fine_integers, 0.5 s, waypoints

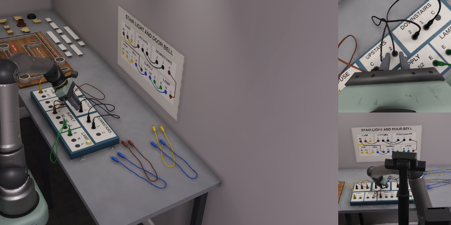R 412 255 67, 43 -32 -84, -59 -81 0, 26. Base. Camera -151 -1177 1168, 49 64 -59, 83 -55 9
41183,25481,6723,27188,-8829,7890,2560,0,0,0

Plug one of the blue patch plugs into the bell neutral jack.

43331,21902,13901,27664,-10737,4988,2560,0,-11,-1
